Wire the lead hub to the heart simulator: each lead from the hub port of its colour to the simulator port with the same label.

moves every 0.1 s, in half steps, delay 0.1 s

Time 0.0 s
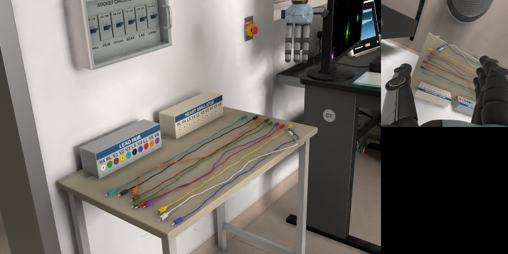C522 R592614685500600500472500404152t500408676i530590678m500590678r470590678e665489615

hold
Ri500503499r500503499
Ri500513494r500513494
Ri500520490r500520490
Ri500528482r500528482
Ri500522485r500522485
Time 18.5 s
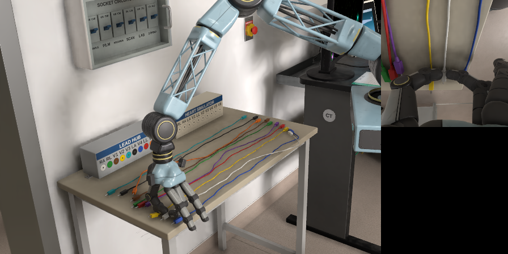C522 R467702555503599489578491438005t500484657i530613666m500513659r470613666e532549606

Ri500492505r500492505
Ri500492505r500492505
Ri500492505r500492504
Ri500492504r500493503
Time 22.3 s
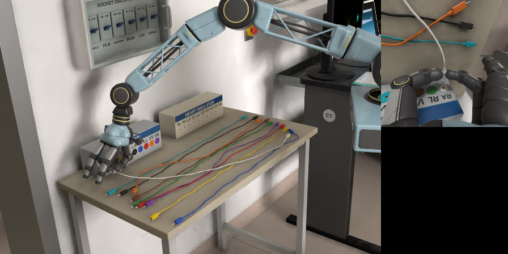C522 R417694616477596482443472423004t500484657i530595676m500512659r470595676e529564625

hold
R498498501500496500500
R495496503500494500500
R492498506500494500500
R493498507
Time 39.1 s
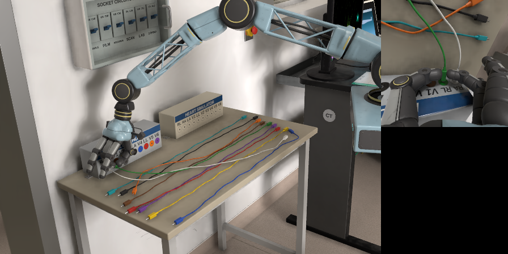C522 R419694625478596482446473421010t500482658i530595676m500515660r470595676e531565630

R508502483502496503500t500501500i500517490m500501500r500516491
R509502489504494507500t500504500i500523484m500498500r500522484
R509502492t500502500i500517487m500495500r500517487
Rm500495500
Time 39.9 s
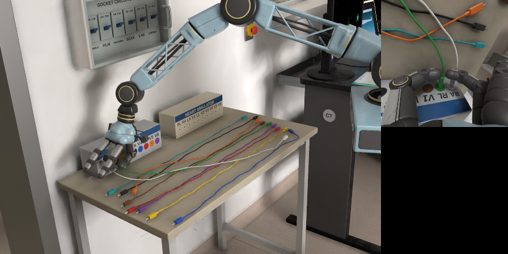C522 R420694622476595483449472419007t500481658i530620661m500512660r470624657e532562629

R491496508t500502499i500504496m500498498r500499501
R488498511t500505497i500501499m500495496r500496504
R484496516t500508495i500497502m500491493r500493506
R482496517t500510496i500494505m500489494r500492506
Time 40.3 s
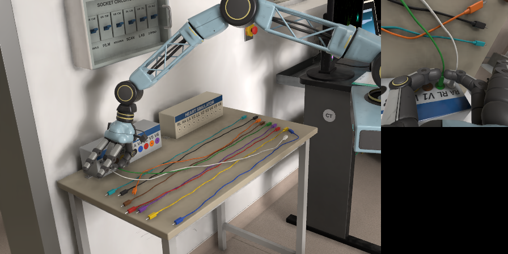C522 R419694622476596483449472419002t500482658i530619662m500507659r470623658e531563629

R486494514t500508496i500494504m500491495r500492506
Rt500509496i500496502m500490495r500492506
R491496508t500509496i500497502m500490495r500492505
R498498504i500493504r500492505
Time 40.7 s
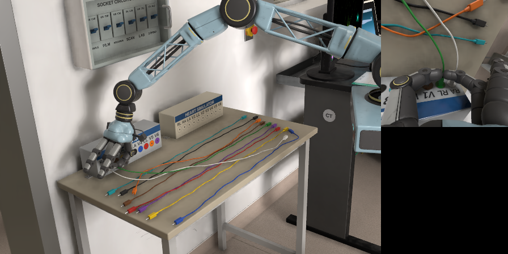C522 R419694623476596483448473419000t500484657i530611668m500507658r470614665e531564629

R501498502i500492505m500489494r500492505
R502500499t500508496r500492505
Rt500508496i500494503m500488494r500492505
Rr500491504
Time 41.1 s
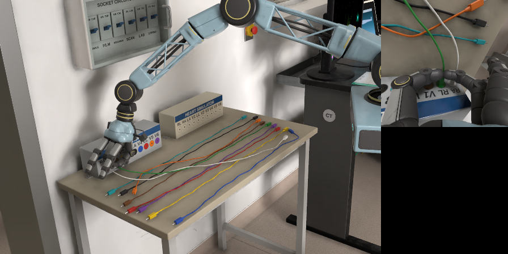C522 R419694623475595483448472419000t500485657i530603673m500507659r470603672e531562629

R500500500
Rt500509495i500496502m500488493r500495502
hold
hold
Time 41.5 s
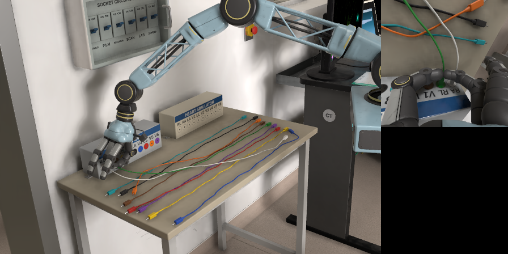C522 R419694623476595483449472419000t500485658i530598675m500506659r470595676e531562629

R502500499
R503498498t500505497i500506497m500493496r500508497
R508492497t500499499i500516490m500504499r500517491
R511482495t500495500i500524484m500511500r500524485
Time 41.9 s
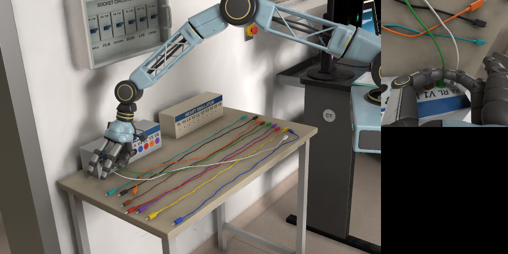C522 R419694623475595483449472419000t500485658i530599675m500506659r470599675e532562629

R514470488503492501500t500494500i500520486m500512501r500521485
R514460478503482501500i500513490r500515488
R519464461507462500500i500507494m500504501
R522466447509446499500t500499500r500504497
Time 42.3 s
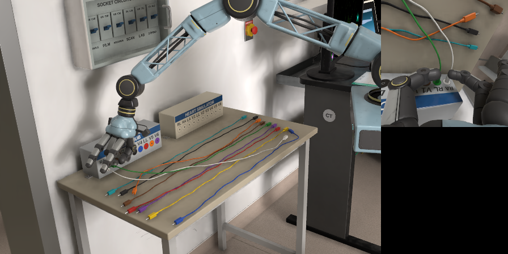C522 R423687618477596482460474412014t500480658i530622659m500518660r470623658e534556629

R520476433512436499500
R520486429513436498500
R519494424513434498500
R517496426511434498500
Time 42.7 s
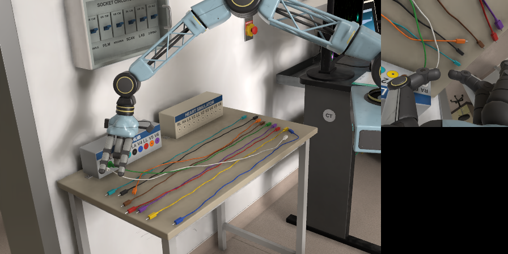C522 R427683605486597483502483402015t500479658i530624657m500518660r470625657e534554625

R517500426511434498500
R516504427511436498500
R518506423512436499500
R516508424512436499500
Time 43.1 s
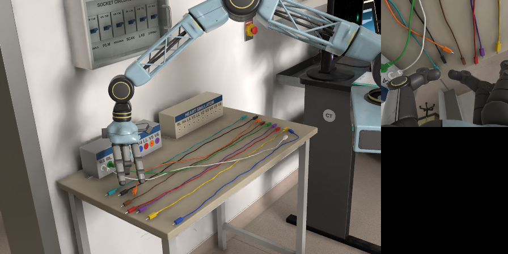C522 R431684589494599485546490412015t500479658i530624657m500518660r470625657e531556620

R516508431512440499500
R517506436511448498500
R513502451506468498500
R510502464502486499500
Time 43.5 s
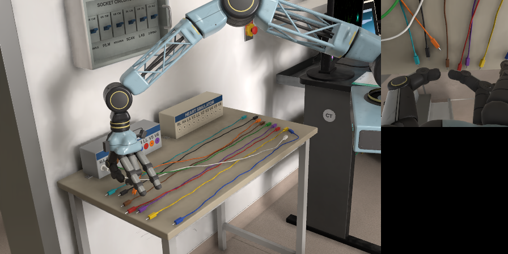C522 R434685578499600491573494432015t500479658i530624657m500518660r470625657e530557614

R504502485
R503500493500500500500
hold
hold
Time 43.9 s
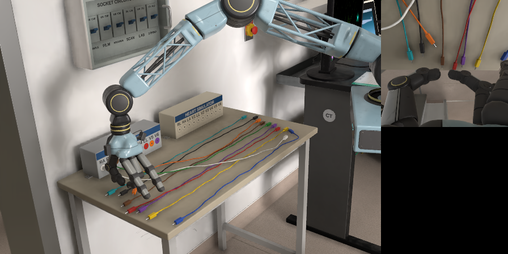C522 R434685575500600491575494434015t500479658i530624657m500518660r470625657e529557611

hold
R501522504
R503542508500498500500
R506558508
R504554507
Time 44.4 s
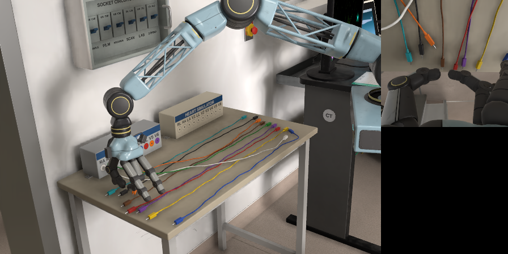C522 R435691575500600491576494435015t500479658i530624657m500518660r470625657e528561612

R503546505
R502538503
R501528502
R500518500
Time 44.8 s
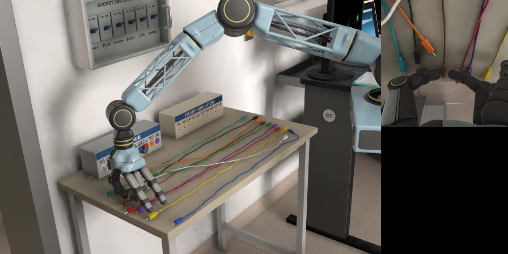C522 R435700576500600491576494435015t500479658i530624657m500518660r470625657e526566612

R500510500
R500506500
R500502500
Rt500502500m500499500
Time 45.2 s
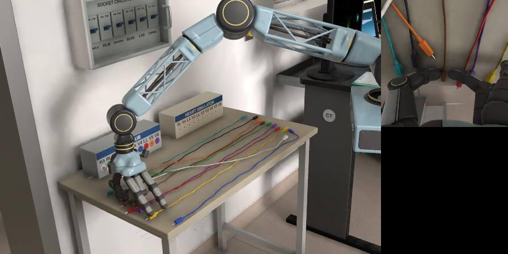C522 R435702576500600491576494435015t500479658i530624657m500518660r470625657e526566612

Rt500505500m500495500
hold
Rt500504500m500495500
Rt500499500m500499500
Rt500501499i500498502m500496498r500498501
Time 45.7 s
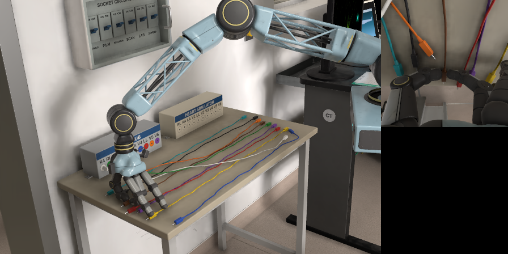C522 R435702576500600491576494435008t500483658i530624657m500515660r470625657e526567612

Rt500503498i500495504m500493496r500494505
Rt500505497i500493506m500491495r500492506
Rt500506497i500492506m500491495r500492506
Ri500492506r500492506
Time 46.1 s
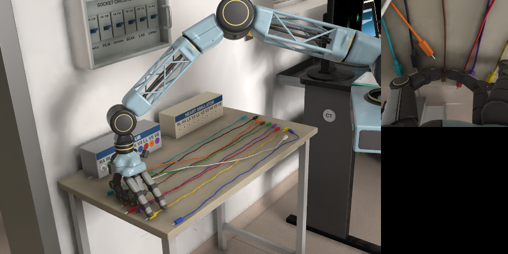C522 R435702576500600491576494435006t500483657i530620660m500513659r470621660e526567612

R500502500501500502500i500492506r500492506
Ri500492505m500491496r500492506
Ri500492505
R499504503501500502500i500492505r500492506
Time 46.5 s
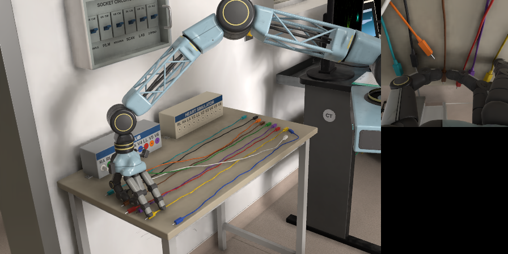C522 R436701576500600491576494435006t500484657i530614665m500513659r470618663e526567612

Ri500492505
hold
R499500503t500509496i500492505m500486492r500492505
R498494504t500513493m500480487r500492505
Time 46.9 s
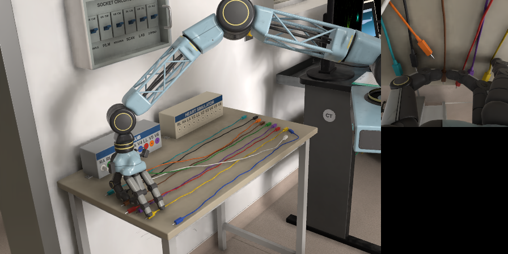C522 R436701576501599490576493435006t500484657i530610667m500513659r470616664e526567613

R498480504502502503500i500492505m500479487r500492505
R498466504502504503500t500513493i500492504r500492505
R499448510499516503500i500492504r500492505
R501434519496536501500i500493504r500492505e522444504
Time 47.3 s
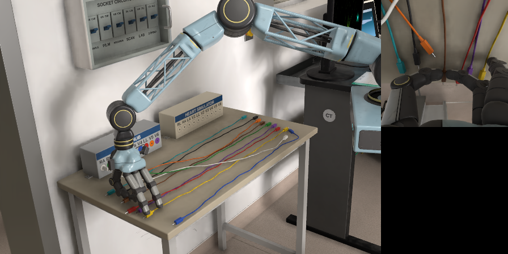C522 R435697577499600490575494434004t500485657i530601673m500512659r470607670e528562613

R502432539492552498500i500495503r500492504
R502436557490560499500r500492504
R503454575489562498500
R499470585489562498500
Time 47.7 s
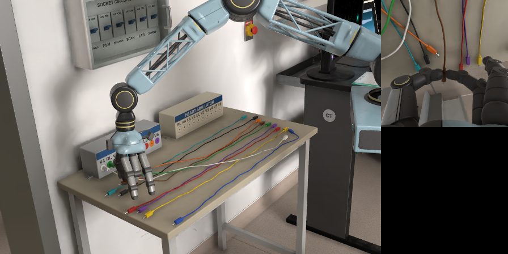C522 R436685583496599487551491414004t500485657i530596676m500512659r470598674e532553616

R498488590489562498500
R498500593489562498500
R497510592487560499500
R491520590488560501500
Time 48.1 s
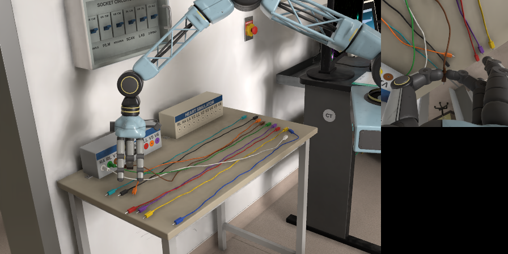C522 R435681601490598482510483402004t500485657i530595676m500512659r470596676e537548624

R486528587490562499500
R480534578490562499500
R476538569490556499500
R474540558493546500500
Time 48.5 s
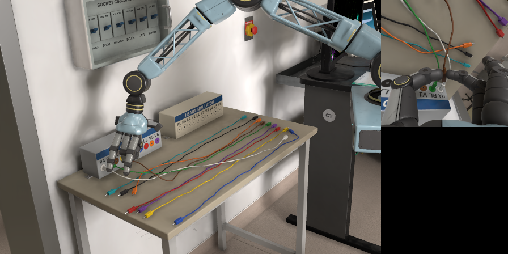C522 R432686618482597481468476408004t500485657i530595676m500512659r470596676e537551631

R476534543496532501500
R479528526497516499500
R484518516
R490508509
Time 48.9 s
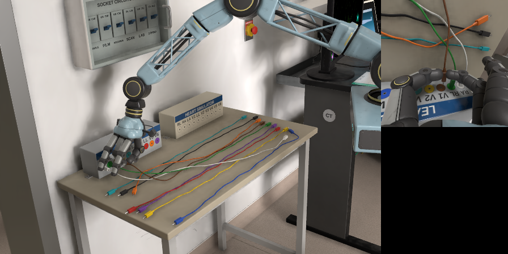C522 R427694628478596481446472420004t500485657i530595676m500512659r470596676e534559634

R493502504501500502500
R497498502
hold
hold
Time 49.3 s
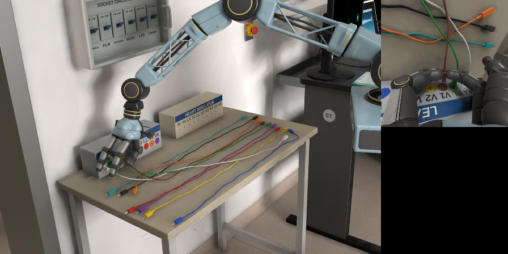C522 R426694629478596482446472420004t500485657i530595676m500512659r470596676e534560634

hold
R501500502
R498498504500502500500
R496498508
R493498507
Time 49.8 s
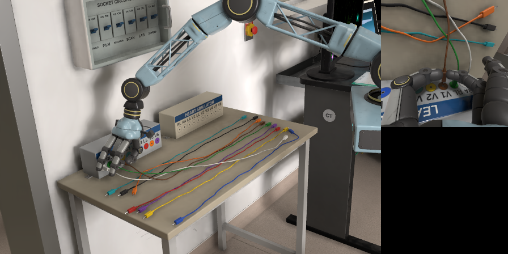C522 R425694629478596482446472421004t500485657i530595676m500512659r470596676e534560634

R491500508
R491500508
R491500508
R490498509
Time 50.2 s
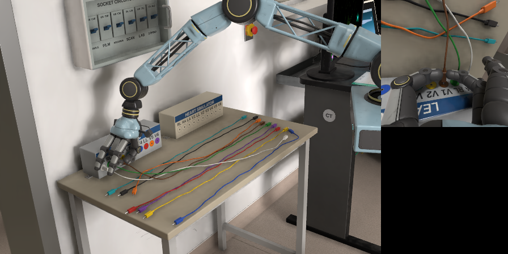C522 R424694631478596482446472421004t500485657i530595676m500513659r470596676e534561634

R488498508
hold
hold
R500500500500500500500
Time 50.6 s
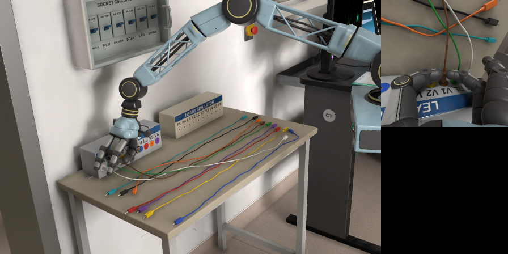C522 R423694631477596482446472420004t500485657i530595676m500512659r470595676e534562634

hold
hold
R499500503499502498500
hold
hold
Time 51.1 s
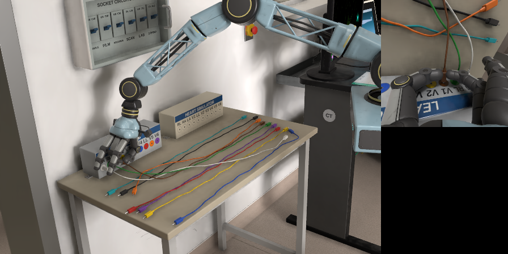C522 R423694631477596482446472420004t500485657i530595676m500513659r470595676e534562634

R498498504
R494498506
R491498508499502498500
R488498511499504498500
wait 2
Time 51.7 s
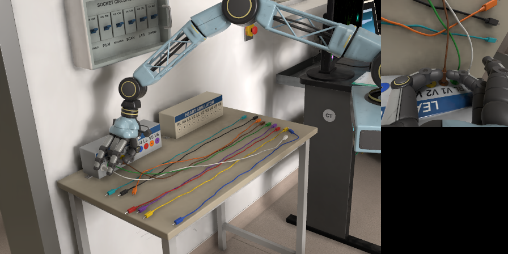C522 R423694631478596482446473420004t500485657i530595676m500513659r470595676e533563634

Rt500510495m500483491
R491498508t500503498m500494497
R496498505t500499500m500499500
R498498501m500501500
R500498500t500499500
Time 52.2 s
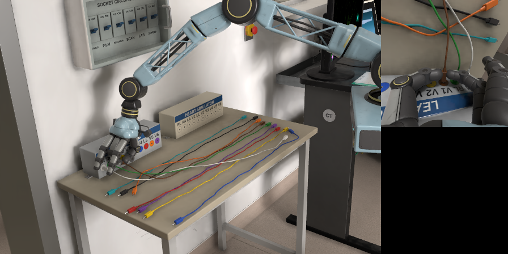C522 R423694631477596482446473420007t500484657i530595676m500514660r470595676e534562634

R502500499t500499500
R503502493t500497499m500502499
R505502487499502498500t500498499m500500499
R508502483501500502500t500499500m500500499
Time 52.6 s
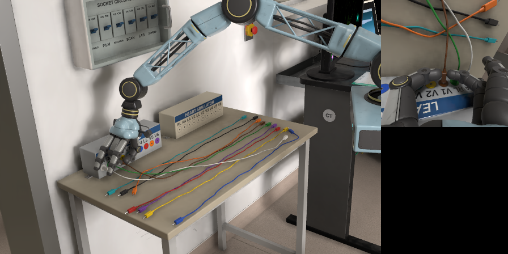C522 R424694630478596482446473421010t500482657i530595676m500515660r470595676e534562634

R509500484504496507500t500502501i500529481m500499501r500530481
R509500492t500505501m500496501
hold
Rt500505500m500495500
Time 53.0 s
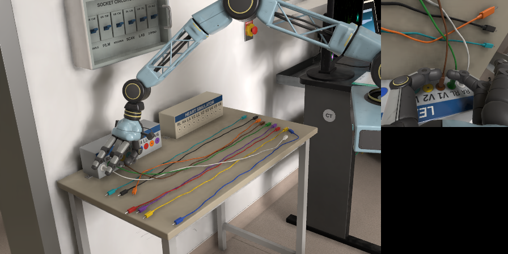C522 R425695628475595484448473419007t500483658i530619661m500514660r470620661e534559633

R498498504t500504500m500495500
R496494505t500499500m500499500
R494492506t500502498i500498501m500495497r500498502
R491494511t500505497i500493506m500491495r500493506
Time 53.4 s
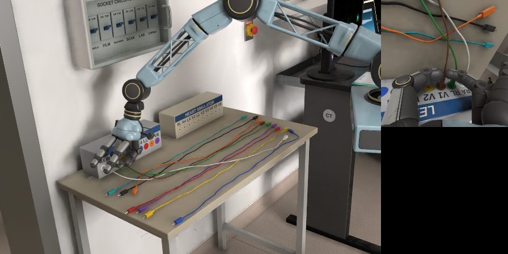C522 R425694628475596484448473419001t500486658i530624658m500510660r470625657e534559633

R484496516t500508496i500492506m500487493
R481498518i500492506m500487492r500492506
R482498517t500508496i500492506r500492506
R481492518i500492505m500488493r500492506
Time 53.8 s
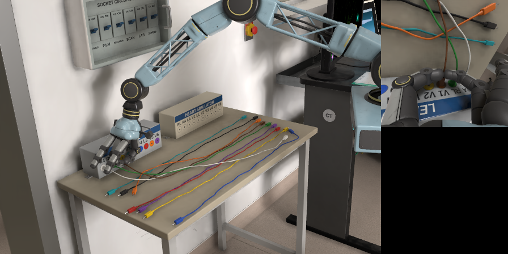C522 R424694629476596483447473419000t500486658i530615664m500508659r470616664e534560633

Ri500492505m500489494r500492505
R486494512t500505498i500492505m500493497r500492505
R492496506t500503499i500495503m500496499r500496502
R495496503i500500501m500496498
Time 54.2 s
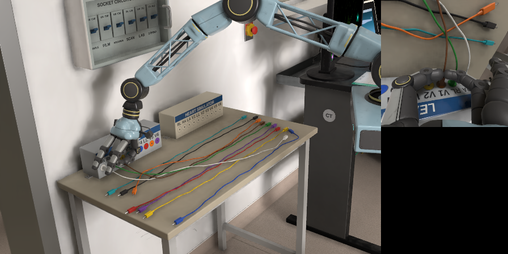C522 R424694629476596483447473420000t500486658i530605670m500508660r470606670e534560633

R497498502i500504498r500503498
R498498504t500504498i500506497r500505497
Ri500505497r500505497
R497498502r500504497
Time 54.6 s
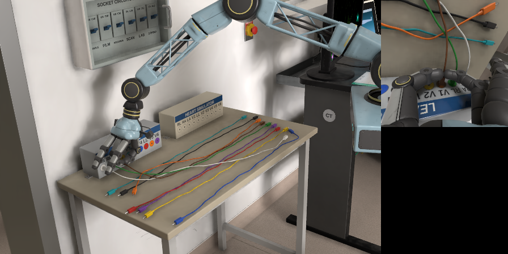C522 R424694629475596484447473420000t500486658i530610668m500508660r470609668e534559633

hold
hold
R498498501t500503498i500502498m500497498r500502499
R500496500t500499499i500507495m500502499r500506496
R503490501t500495500i500511491m500508500r500510493
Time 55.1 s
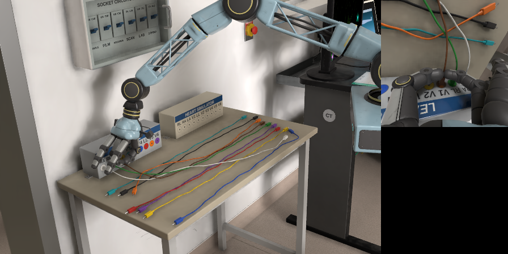C522 R424694629475596484447473419000t500486658i530612667m500508660r470613666e534559633

R508482497t500494500i500511491m500509500r500510492
R514472488502498499500t500494500m500508501
R519466478502494499500
R525464454504478499500t500498500r500503497
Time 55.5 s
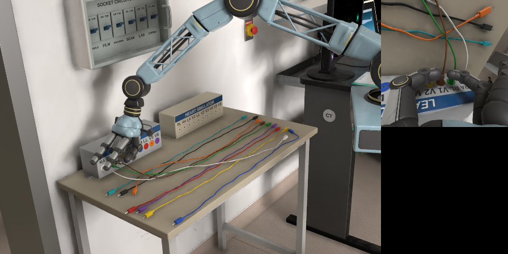C522 R426691628475596484448473419012t500481658i530623658m500516660r470622659e536556633

R531468435506464498500
R537476412509450499500
R543482399511442498500
R545490388512436497500
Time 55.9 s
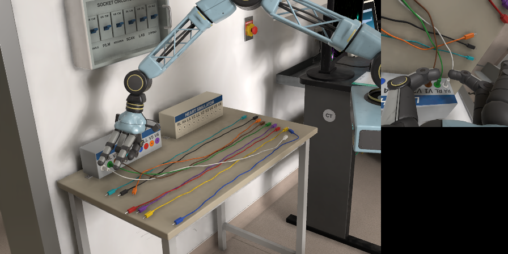C522 R431684616479596483467477409015t500479658i530625657m500518660r470622659e538548629

R543494384513434498500t500501500
R543502382512434499500
R543504382511434498500
R543504384512434497500
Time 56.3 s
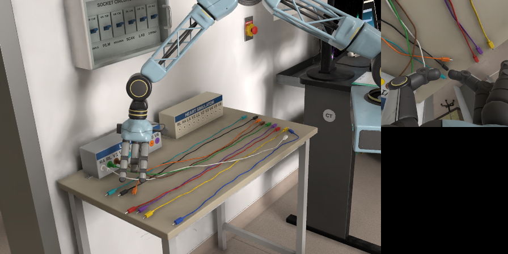C522 R442683590489598484516486402015t500480658i530625657m500518660r470622659e538543619

R543504384512434497500
R541504393511440498500
R538504402509446499500
R532504418507458500500
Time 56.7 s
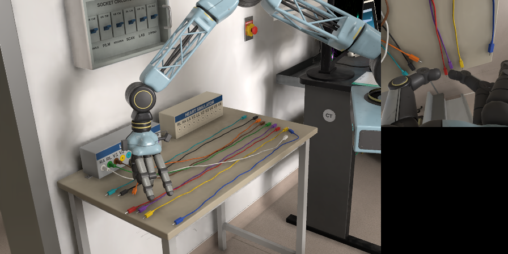C522 R450684568496599489557493418014t500480658i530625657m500518660r470622659e536543609

R525504430506470498500
R518502452503484498500
R514502467
R509500484
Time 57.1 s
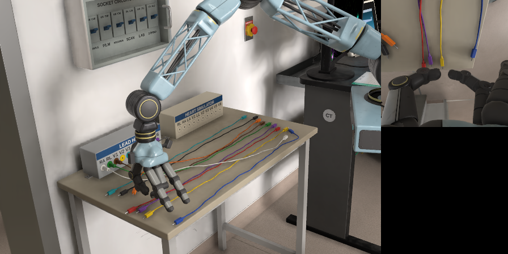C522 R455685556499600492571495430014t500480658i530625657m500518660r470622659e535543602

hold
R500500500
hold
hold
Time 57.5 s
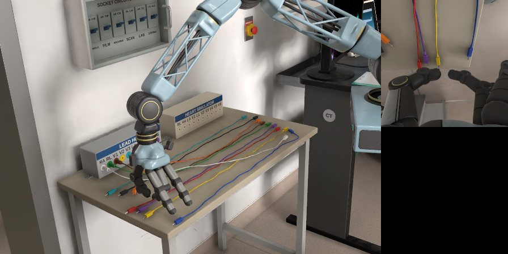C522 R456685554499600492571495430014t500480658i530625657m500518660r470622659e535543602

hold
R499520510503494505500
R497540517506486508500
R498552518507484510500
